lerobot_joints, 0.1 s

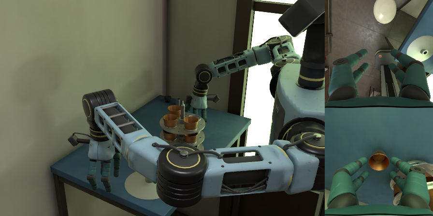R joints 70 96 -90 109 87 -62 -104, 385 -461 60, 13 6 -99, -44 90 -1, 48, tips 18 -32 131, 19 32 131, -19 32 131, -19 -33 131. L joints 92 30 -85 76 -90 96 -44, 552 149 202, 0 0 -100, 0 -100 0, 49, tips 19 33 131, 19 -32 131, -19 -32 131, -19 32 131. Torso joints 694. Base. Camera 247 927 825, 17 -88 -45, -98 -19 0
{"right_j1.pos": 70.3, "right_j2.pos": 96.2, "right_j3.pos": -90.1, "right_j4.pos": 108.8, "right_j5.pos": 87.1, "right_j6.pos": -62.5, "right_j7.pos": -103.6, "right_grip.pos": 43, "right_thumb_x.pos": 18.2, "right_thumb_y.pos": -32.2, "right_thumb_z.pos": 131.3, "right_index_x.pos": 18.6, "right_index_y.pos": 32.1, "right_index_z.pos": 130.7, "right_middle_x.pos": -18.6, "right_middle_y.pos": 32.4, "right_middle_z.pos": 130.5, "right_ring_x.pos": -18.6, "right_ring_y.pos": -32.5, "right_ring_z.pos": 130.6, "left_j1.pos": 91.8, "left_j2.pos": 30.1, "left_j3.pos": -85.1, "left_j4.pos": 76.4, "left_j5.pos": -89.9, "left_j6.pos": 96.0, "left_j7.pos": -43.5, "left_grip.pos": 44, "left_thumb_x.pos": 18.6, "left_thumb_y.pos": 32.7, "left_thumb_z.pos": 131.3, "left_index_x.pos": 18.6, "left_index_y.pos": -32.2, "left_index_z.pos": 131.3, "left_middle_x.pos": -18.6, "left_middle_y.pos": -32.4, "left_middle_z.pos": 131.1, "left_ring_x.pos": -18.6, "left_ring_y.pos": 32.2, "left_ring_z.pos": 131.3, "t1.pos": 693.5, "forward.pos": 0.0, "left.pos": 0.0, "turn_left.pos": 0.0}

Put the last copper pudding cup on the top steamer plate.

{"right_j1.pos": 68.8, "right_j2.pos": 95.0, "right_j3.pos": -91.5, "right_j4.pos": 107.6, "right_j5.pos": 86.3, "right_j6.pos": -59.7, "right_j7.pos": -103.5, "right_grip.pos": 44, "right_thumb_x.pos": 18.2, "right_thumb_y.pos": -32.2, "right_thumb_z.pos": 131.3, "right_index_x.pos": 18.6, "right_index_y.pos": 33.1, "right_index_z.pos": 130.8, "right_middle_x.pos": -18.6, "right_middle_y.pos": 32.7, "right_middle_z.pos": 130.6, "right_ring_x.pos": -18.6, "right_ring_y.pos": -32.9, "right_ring_z.pos": 130.6, "left_j1.pos": 91.8, "left_j2.pos": 30.1, "left_j3.pos": -85.1, "left_j4.pos": 76.4, "left_j5.pos": -89.9, "left_j6.pos": 96.0, "left_j7.pos": -43.5, "left_grip.pos": 44, "left_thumb_x.pos": 18.6, "left_thumb_y.pos": 32.1, "left_thumb_z.pos": 130.9, "left_index_x.pos": 18.6, "left_index_y.pos": -32.6, "left_index_z.pos": 131.4, "left_middle_x.pos": -18.6, "left_middle_y.pos": -32.6, "left_middle_z.pos": 131.4, "left_ring_x.pos": -18.6, "left_ring_y.pos": 32.6, "left_ring_z.pos": 131.4, "t1.pos": 693.5, "forward.pos": -0.1, "left.pos": -0.1, "turn_left.pos": 0.0}
